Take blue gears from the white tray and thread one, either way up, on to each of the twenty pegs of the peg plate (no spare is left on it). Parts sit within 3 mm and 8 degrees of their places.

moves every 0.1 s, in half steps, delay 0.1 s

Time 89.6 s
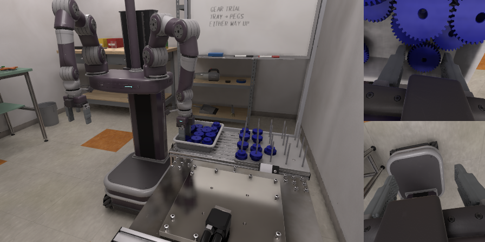C523 R376602492500600500406500534094e377479514 L504630495500600500458500409059e507502491

hold
L500498500
hold
hold
L499498503500500500490
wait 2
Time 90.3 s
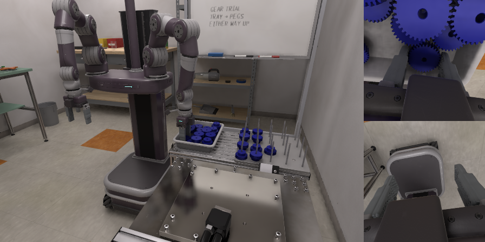C523 R376602492500600500406500534094e377479514 L504630495500600501459500409050e507502491

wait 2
Re499500498 Le490500511
Re498500496 Le484498518
L498486501
L500466500
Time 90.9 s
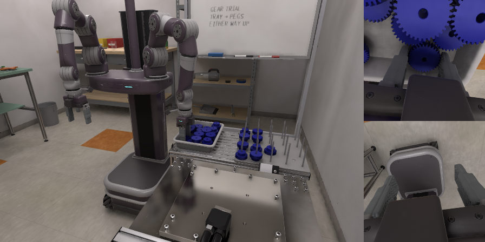C523 R376602492500600500406500534094e377479513 L504630495500600501459500409050e505502492

L500440500
Re501500502 L503416501e482420525
L523414499499500498500
L557434495
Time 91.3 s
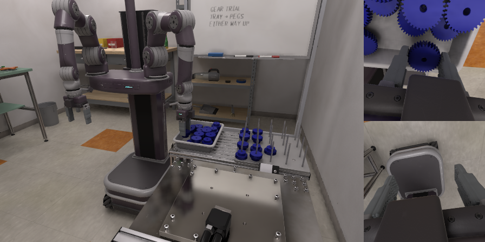C523 R376602492500600500406500534094e377479513 L504618495500600500459500409050e502491496

L586458493499500498500
L601472491
L606476494500500496500
L608476493499500494500
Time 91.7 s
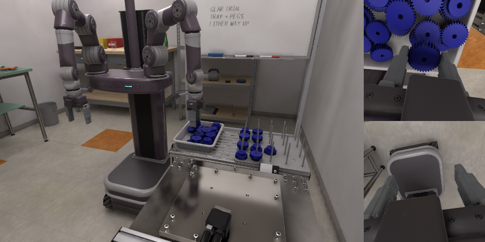C523 R376602492500600500406500534094e377479513 L519608493501600499458499409050e506483503

L608476493
L607476491500500496500
L607476491499500494500
L607478491
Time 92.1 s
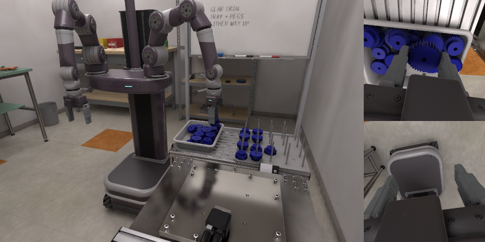C523 R376602492500600500406500534094e377479513 L541604491503600499458500409050e514483506

L607480491498500494500
L607484491
L608490493498500494500
L608494493
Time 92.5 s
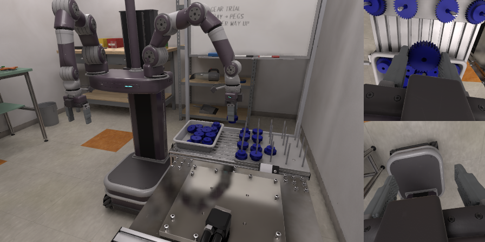C523 R376602492500600500406500534094e377479513 L563600489505600498458500409050e522487508

L607498491499500494500
L607498491499500494500
L607498491498498494500
L605498492498500494500
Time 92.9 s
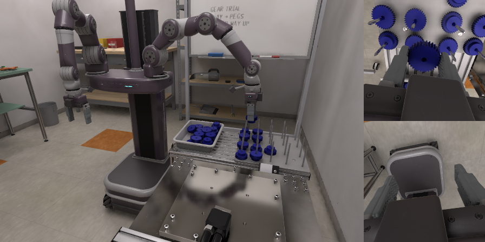C523 R376602492500600500406500534094e377479513 L585600487507600497458501409050e532497508

L593500495498500494500
L572500495
L547498497
hold
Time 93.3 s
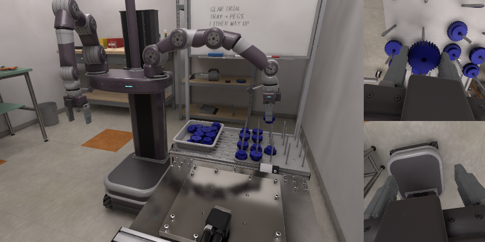C523 R376602492500600500406500534094e377479513 L604600485509600496458500409050e540512508

hold
L498498501499500498500
hold
hold
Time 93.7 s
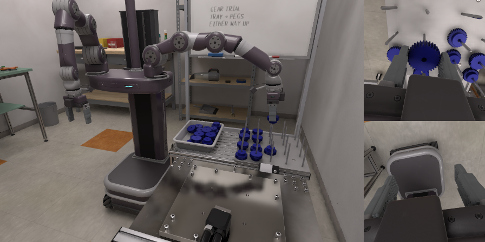C523 R376602492500600500406500534094e377479513 L607600485510599496458501409050e541514508

L500510500
L500520500501500502500
L499526498
L498524501
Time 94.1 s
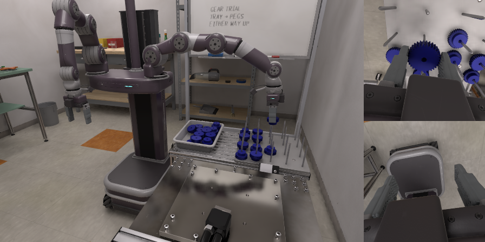C523 R376602492500600500406500534094e377479513 L607603485510599496458501409050e541517507

L500526500
L502528499
L502536499
L503546501
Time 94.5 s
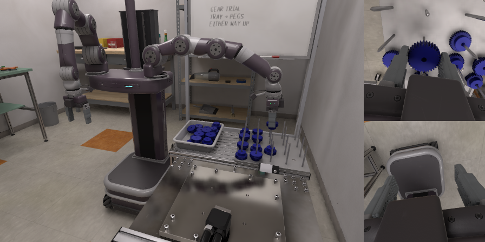C523 R376602492500600500406500534094e377479513 L607609485509600497458501409050e542522507

L502566499
L502578499
L500570500
Re501500497 L500548500499500498510e502546499
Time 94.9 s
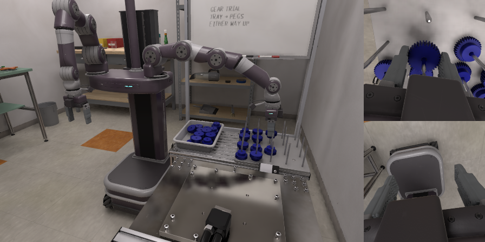C523 R376602492500600500406500534094e377479513 L607622485509600497458501409050e543535507

L498522501499500498509
hold
L499496503
hold
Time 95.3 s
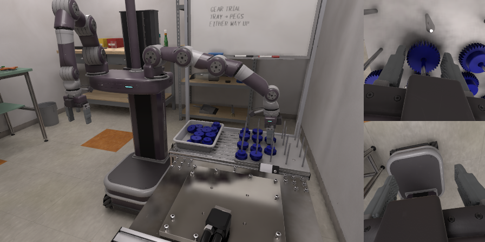C523 R376602492500600500406500534094e377479513 L607628484510599496458501409059e543540507

hold
hold
L498472501
L498442501
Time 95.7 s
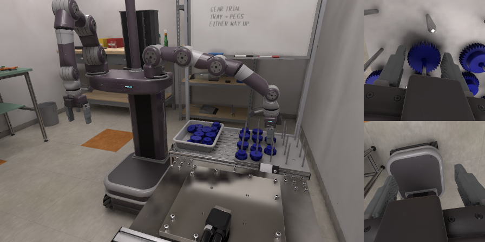C523 R376602492500600500406500534094e377479513 L607628485509599496458501409059e543540507

L498412501
L491400504
L470404511502500499500
L443420520506498498500
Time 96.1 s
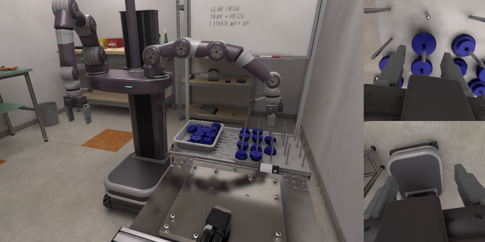C523 R376602492500600500406500534094e377479513 L607611485511599496458501409059e543524507

L417450529507498497500
L402478536508500494500
L395494539508500494500
L395498539508500494500
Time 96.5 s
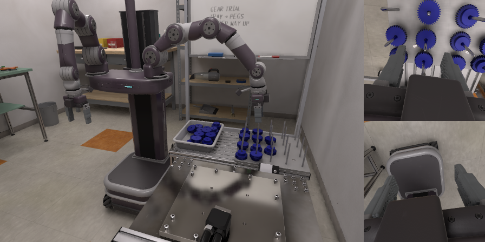C523 R376602492500600500406500534094e377479513 L590602491515599501459507409059e535500508

L395498539508500494500
L395500539508500494500
L395504539508500494500
L395510539508498494503
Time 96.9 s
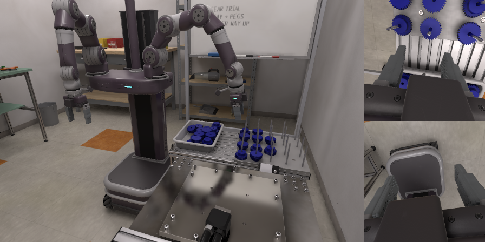C523 R376602492500600500406500534094e377479513 L569602498521598506460514410059e524488509

L395514539508498494500
L395514539508500494500
L397514538508500494500
L397516540508500494500
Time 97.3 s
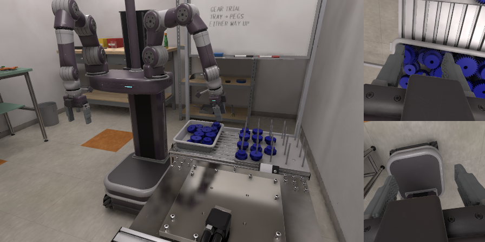C523 R376602492500600500406500534094e377479513 L547605506526596511461521410062e508486512

L397516540508500494500e424508520
L397516540508498492500e444502507
Re500500500 L398516537508498492500e466496491
Re501500502 L402516536507500495500e477498477
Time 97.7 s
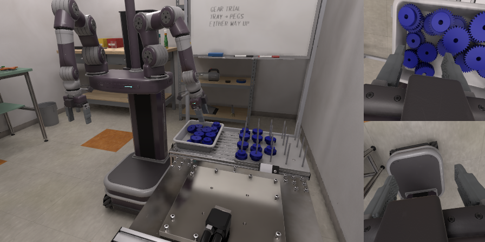C523 R376602492500600500406500534094e377479513 L526608514531594517463528411062e492488517

Re502500504 L421512530505500496500e484502474
L441508521504500498500e484504478
Re501500502 L466506512502500499500e492504486
Le497502493
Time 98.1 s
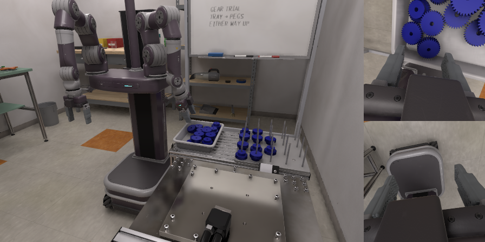C523 R376602492500600500406500534094e377479513 L511610519534592520464533413062e487488513

hold
hold
hold
hold
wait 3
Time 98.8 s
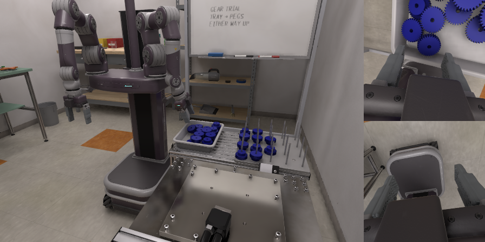C523 R376602492500600500406500534094e377479514 L511611520534592520464533413062e487489512

L492514497498494501500
L485532496496490502500e507528482
Re499502503 L496548500496492502500e521546478
Re500500500 L510556509e540554481
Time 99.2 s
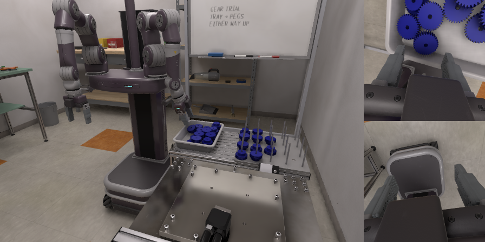C523 R376602492500600500406500534094e377479514 L509615519532592521468531411062e487492510

Re498500496 L516552513e544552485
L516542511
Re498500496 L512530508e528534494
Re500500496 L508524508e525526493
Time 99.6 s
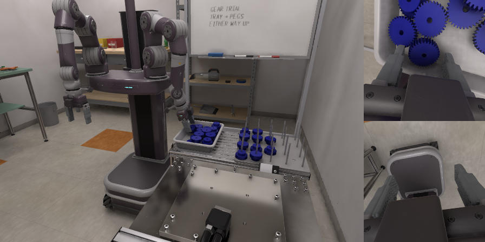C523 R376602492500600500406500534094e377479514 L512626521532593521468531410062e495502507

L506512504e517516495
hold
L498498501
L498498501499500498480
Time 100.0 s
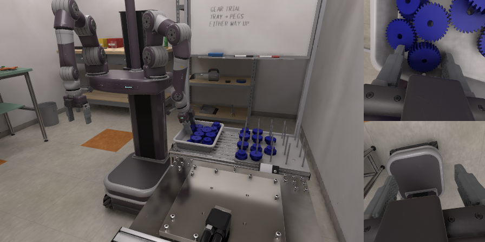C523 R376602492500600500406500534094e377479513 L513628521532593520468531410062e499506505

hold
hold
hold
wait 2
L498476501
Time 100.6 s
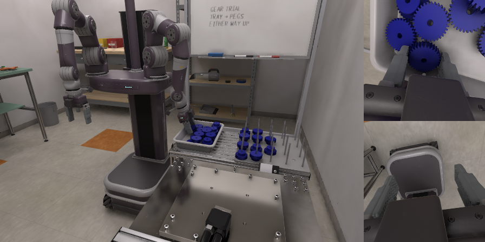C523 R376602492500600500406500534094e377479513 L513628521532592520468531410051e498506506

Re501500502 L498450501e503452501
L501424502498496501500
L505410502498494501500
L529418496497494503500
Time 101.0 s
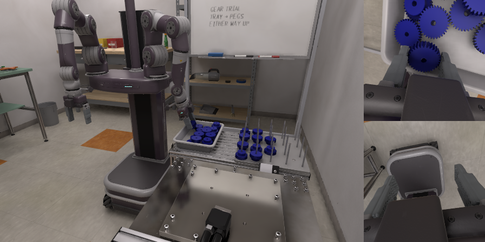C523 R376602492500600500406500534094e377479513 L513619521532593520469530410051e498496507

L559436490497494508500
L586462487497494514500
L598478484498496516500
L603482482501496513500
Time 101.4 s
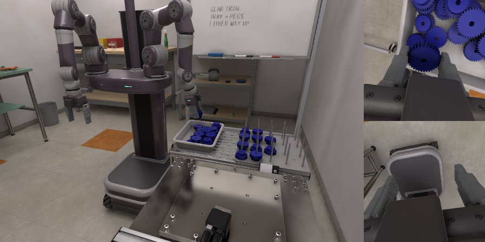C523 R376602492500600500406500534094e377479513 L523606519526595518471525408051e503482512

L603480482503496512500
L598480484502496510500
L592482486500496511500
L588482486498498510500
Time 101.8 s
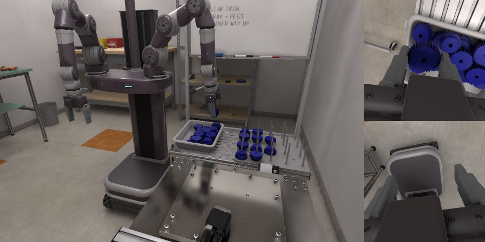C523 R376602492500600500406500534094e377479513 L544603516515597519471523407051e522478510

L586480483492498512500
L591480478490498511500
L595486479488498507500
L602492478488498503500
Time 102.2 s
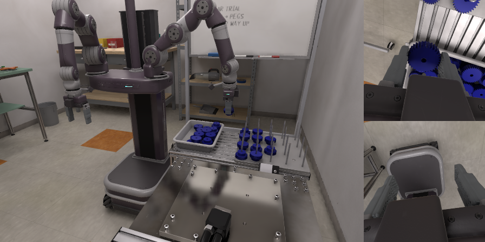C523 R376602492500600500406500534094e377479513 L563599512506599516472517406051e528481513

L604498479488498497500
L607500480488500492500
L608502482490500491500
L607502480490498491500
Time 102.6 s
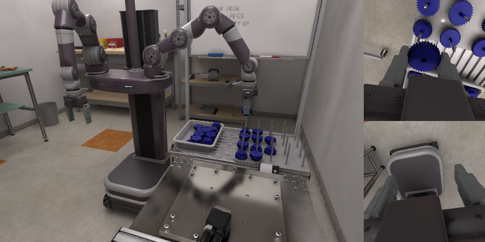C523 R376602492500600500406500534094e377479513 L585599508506600508473509404051e536491515

L605504481489498490500
L595502483491498489500
L575500487492498492500
L549500492495500493500
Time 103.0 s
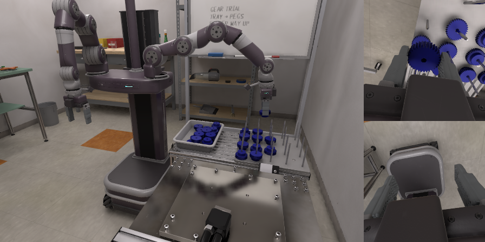C523 R376602492500600500406500534094e377479513 L606600504510599501474504403051e543506516

L523500497
hold
hold
hold
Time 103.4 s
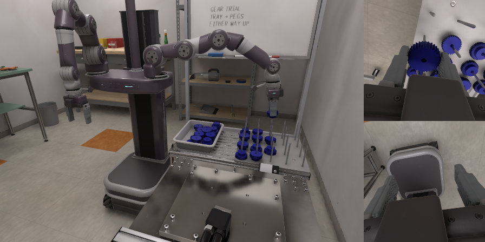C523 R376602492500600500406500534094e377479513 L613601502513599499474502403051e545512516

hold
L498508501499500503500
L496520502498500505500
L496526502
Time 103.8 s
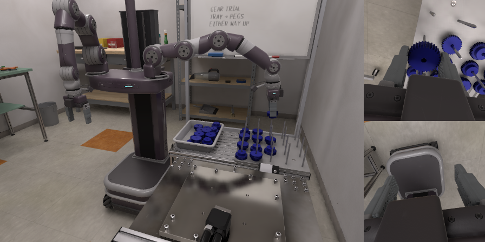C523 R376602492500600500406500534094e377479513 L613602502512599498475501403051e545513516

L501524502
L502526499
L504528498
L504538498
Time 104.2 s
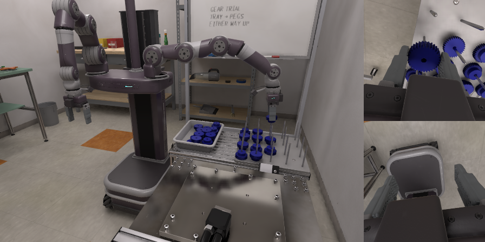C523 R376602492500600500406500534094e377479513 L613608503510599498475501403051e546519516

L504548498
L502566499
L500578500
L500568500
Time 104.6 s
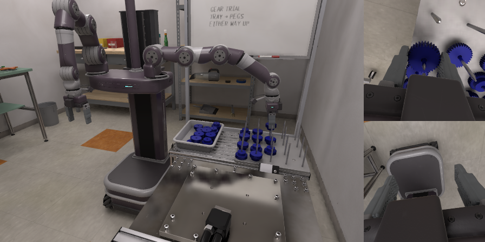C523 R376602492500600500406500534094e377479513 L613620502510599498475501403051e547529516

L500546500499500498510
L498522501499500498509
L498508501
hold
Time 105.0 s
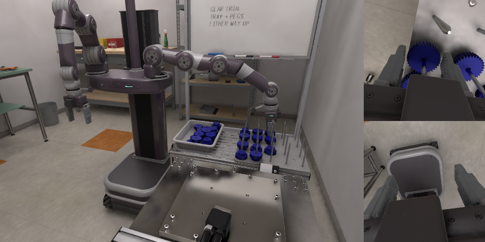C523 R376602492500600500406500534094e377479513 L613629502511599498475501403059e546541516

hold
hold
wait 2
L496496502
hold
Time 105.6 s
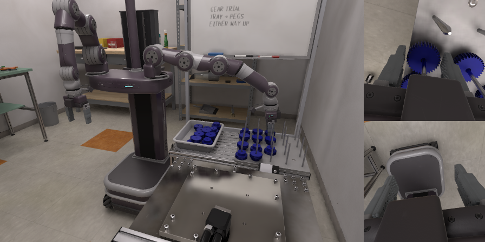C523 R376602492500600500406500534094e377479513 L614629502511599498475501403059e546541516

hold
hold
L498470501
L496440502
